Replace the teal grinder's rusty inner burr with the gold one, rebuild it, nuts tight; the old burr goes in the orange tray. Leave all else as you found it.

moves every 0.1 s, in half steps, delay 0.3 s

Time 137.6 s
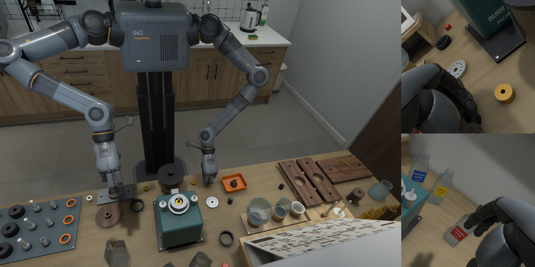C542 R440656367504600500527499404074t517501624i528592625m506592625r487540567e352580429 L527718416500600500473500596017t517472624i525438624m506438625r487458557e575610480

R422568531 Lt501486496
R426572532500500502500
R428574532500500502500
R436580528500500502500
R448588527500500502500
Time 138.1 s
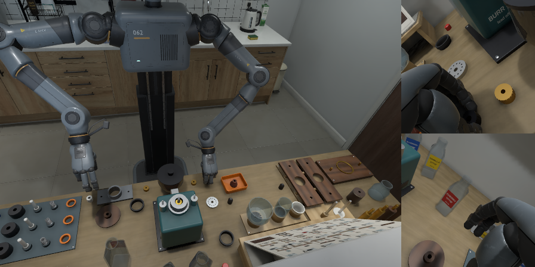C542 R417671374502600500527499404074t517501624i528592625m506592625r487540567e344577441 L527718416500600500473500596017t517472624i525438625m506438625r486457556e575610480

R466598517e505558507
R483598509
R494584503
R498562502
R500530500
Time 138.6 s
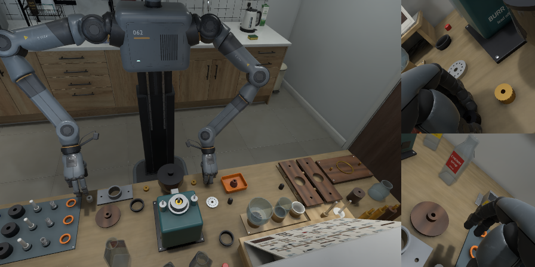C542 R403695381500600500527500404074t517501624i528592625m506592625r487540567e344590445 L527718416500600500473500596017t517471624i525438625m506438625r486457556e575610480

R500510500
hold
hold
hold
hold
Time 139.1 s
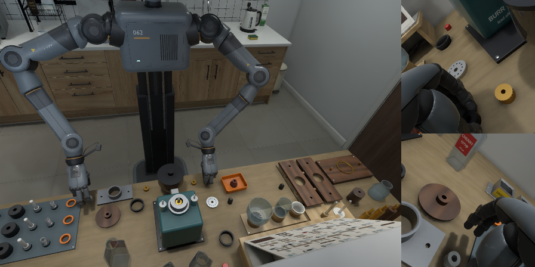C542 R402706381500600500527500404074t517501624i528592625m506592625r487540567e346597446 L527718416500600500473500596017t517471624i525438625m506438625r486457556e575610480

R500520500t500506500i500495500m500495500 L500474500
R498540500502500502500t500512500i499490500m500489500 L500444500
R498546502t500512500i499489500m500488500 L500420500e529452506
R498538500t500511500i499489500m500488500 L502406500e531440505
R498524502t500501500i500497500m500499500 L505398495e530436507
Rt500503500i500498500m500498499r500500499 L509400491e526436510
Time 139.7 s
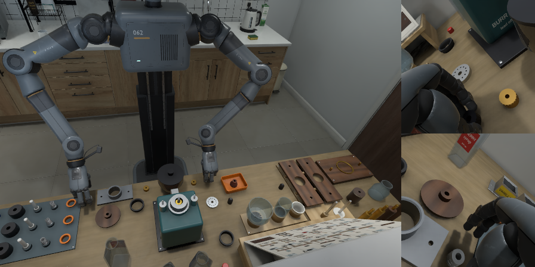C542 R402712381500600501527501404059t517509624i527585625m506584625r487540567e348602446 L527710416500600500473500596017t517471624i525438625m506438625r486457556e579604481

Rt500499500i500497500m500497500r500500501 L515404481e521436507
Rt500504500i499494500m500495500r500500501 L524408472e520434509
Rt500504500m500496500 L532412460e516436510
Rt500505500 L537416454e511438508
Rt500502500i500498500m500498500r500500499 L539420453e507442505
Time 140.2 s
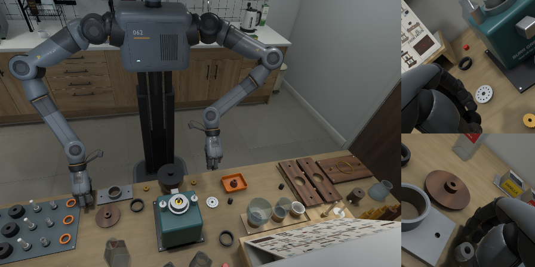C542 R402716381500600501527501404045t517515624i526577625m506576625r487540567e349605447 L530683413500600500473500596017t517471624i525438625m506438625r486457556e586587483

Rt500507499i500496499m500496499r500500498 L539420453e505446505
Rt500501500i500499500m500499500r500500499 L539422453e503448508
Ri500501500m500501500 L537424454
Rr500500501 L531438463
L522454474
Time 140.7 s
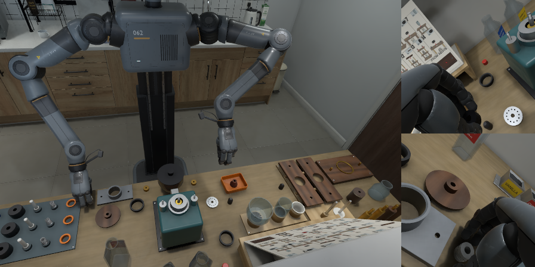C542 R402716381500600501527501404033t517522623i526571624m506571624r487540566e349605447 L540661401500600500473500596017t517471624i525438625m506438625r486457556e588571486

Ri500501500 L512476486
hold
hold
hold
hold
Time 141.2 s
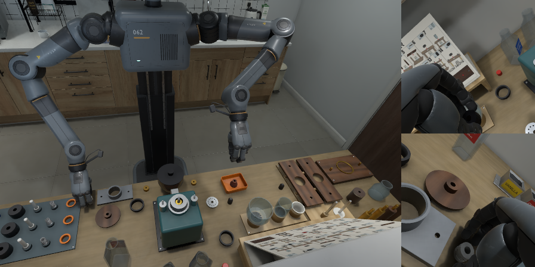C542 R402716381500600501527501404036t517520624i526573625m506573624r487540567e349605447 L546649393500600500473500596017t517471624i525438625m506438625r486457556e588565486

Lt501487497i500505498m500509496
L500502500
hold
hold
hold
Rt500506500i499495500m500495500
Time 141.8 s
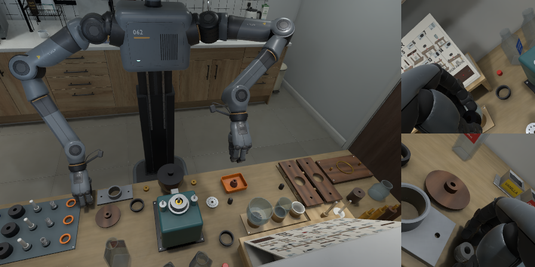C542 R402716381500600501527501404036t517520624i526573625m506573624r487540567e349605447 L546649393500600500473500596017t517472624i525439624m506438625r486457556e588566486

hold
Ri499494500m500495500
Rt500504500i499494500m500495500
Rt500504500i499494500m500495500
Rt500504500i499494500m500495500
Rt500504500i499494500m500495500
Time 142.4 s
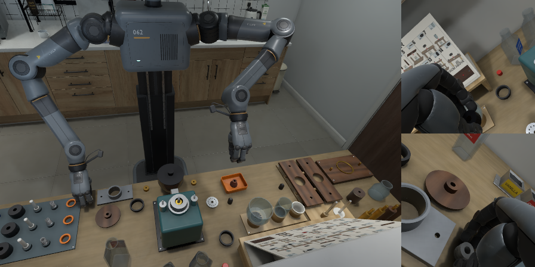C542 R402716381500600501527501404024t517526624i525566625m506567624r487540567e349605447 L546649393500600500473500596017t517472624i525439624m506438625r486457556e588566486

Rt500500499i500499500m500495500
Rt500503499i500497499m500499500
R500500500t501508498i500496498m500499499r500500499
Rt501510498i500495498m500499498r500500497
Ri500496499m500498498
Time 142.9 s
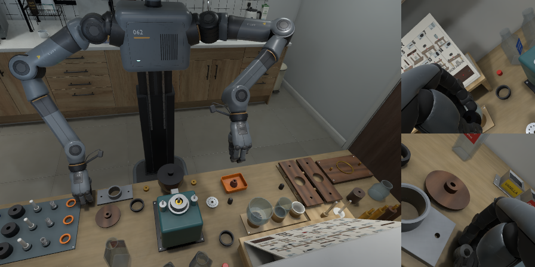C542 R402716381500600501527501404017t517528624i525561625m506561625r487540567e349605447 L546649393500600500473500596017t517472624i525439624m506438625r486457556e588566486

Rm500497499r500500497
Ri500495499r500500497
Rr500500497
Rr500500497
Rr500500497
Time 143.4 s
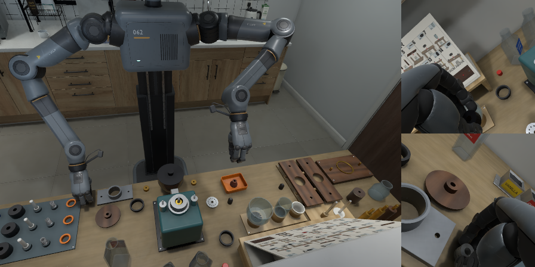C542 R402716381500600501527501404016t517530623i525561625m506562624r487540563e349605447 L546649393500600500473500596017t517472624i525439624m506438625r486457556e588566486

R500484500t501509498m500496498
R500458500i500494498r500501498
R500432498r500501498e478440487
R500410500e476424488
R506400497t501510497r500501499e478418491
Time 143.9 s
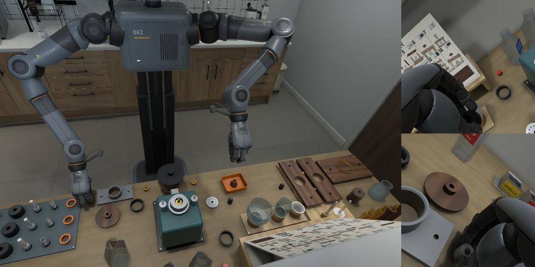C542 R402712381500600501527501404015t517530623i525561625m506562624r487540559e348602447 L546649393500600500473500596017t517472624i525439624m506438625r486457556e588566486

R517398491t502511497e485420492
R530404487500500500500r500502499e494436489
R546412481e501448482
R558420473
R566430469
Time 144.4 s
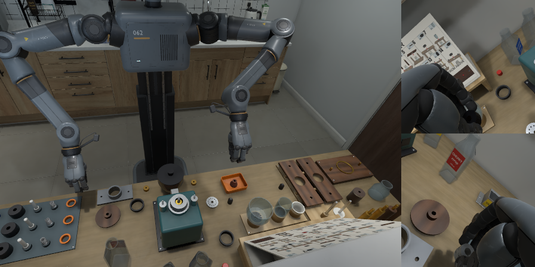C542 R406686379500600500527500404015t517530623i525561625m506562624r487542557e343581444 L546649393500600500473500596017t517472624i525439624m506438625r486457556e588566486

R572436468
R578440467
R582446469
R588454470
R595466473
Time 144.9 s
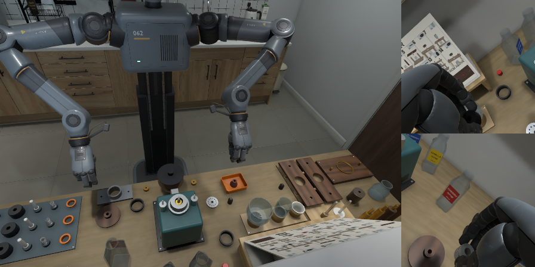C542 R424667371500600501527501404015t517530623i525561625m506562624r486543556e347578435 L546649393500600500473500596017t517472624i525439624m506438625r486457556e588566487

R598480476e555536441
R600490480e564538441
R603498484e572542444
R603504486e579542449 L500500502
R603504486e584538454
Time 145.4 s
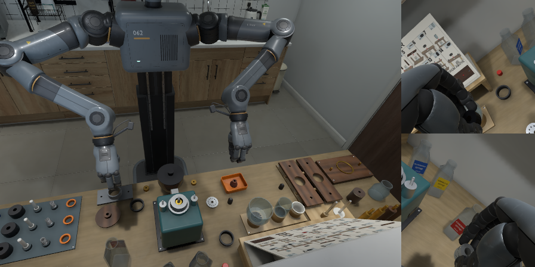C542 R450659365500600501527501404015t517530623i525561625m506562624r486543556e361587420 L546649393500600500473500596017t517472624i525439624m506438625r486457556e588566486

R603504486e587532460
R601504486e590526466
R601504486e593522471
R599504486e594518477
R587504488e585512485
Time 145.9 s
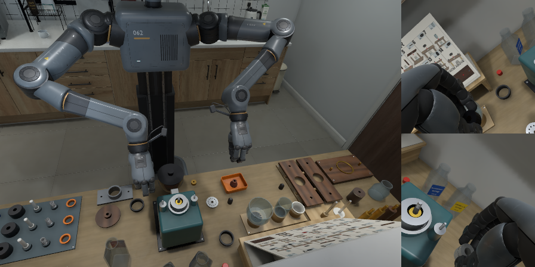C542 R478660361499600501527501404015t517530623i525561625m506562624r486543556e384597408 L546649393500600500473500596017t517472624i525439624m506438625r486457556e588566487

R567502491
R542500495
R516500497
hold
R498500500
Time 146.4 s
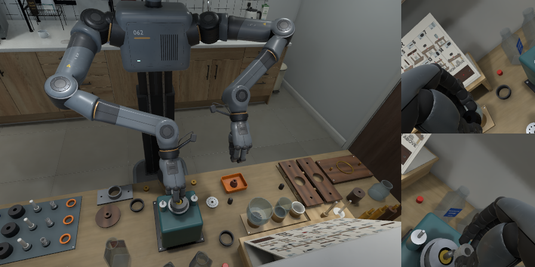C542 R499661358499600501527501404015t517530623i525561625m506562624r486543556e405600405 L547649393500600500473500596017t517472624i525439624m506438625r486457556e588566487

hold
R500504502500500498500
R502508502497500496500
R500514502
R498518502500500498500
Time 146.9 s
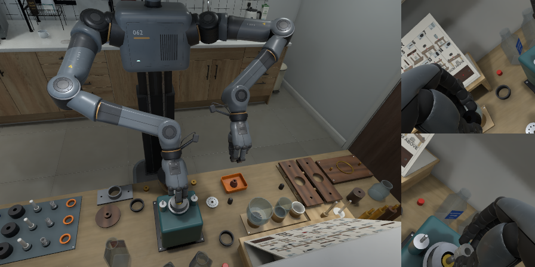C542 R499662358500600501527500404015t517530623i525561625m506562624r486543556e405600405 L546649393500600500473500596017t517472624i525439624m506438625r486457556e588566487

R498524502
R500528500
R502528500
R500524500
R500516500
